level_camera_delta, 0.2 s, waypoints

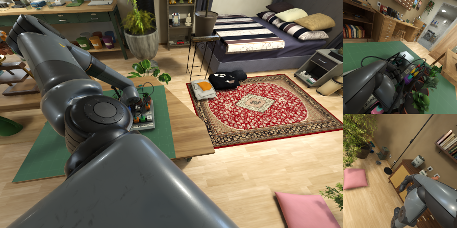R 480 324 -55, -1 100 -1, 58 0 -82, 28, tips 17 16 108, 27 77 109, 6 44 75, -13 40 67. L -398 548 428, -70 53 47, 41 -24 88, 0, tips 17 -35 107, 25 -57 109, 6 -44 67, -13 -40 59. Base. Head 43 54. Camera 622, 0 81 58, 100 0 0

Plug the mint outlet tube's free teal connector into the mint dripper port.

R500500500500500500501t500500500i500500500m500500500r500500500 L498500502500500500500t506473483i498525479m500499498r500499499 B500500500
